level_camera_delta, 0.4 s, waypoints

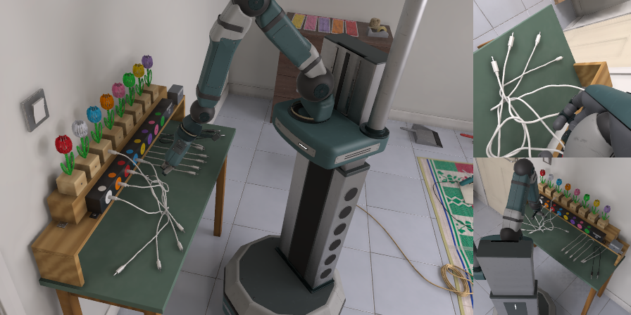R -164 830 1075, -35 80 49, -41 34 -85, 19, tips 17 23 107, 17 71 108, 7 44 74. Base. Camera 1040, 4 59 81, 100 -7 0

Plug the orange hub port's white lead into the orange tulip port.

R536525607488545510500t501499500i500501500m500500500 B500500500
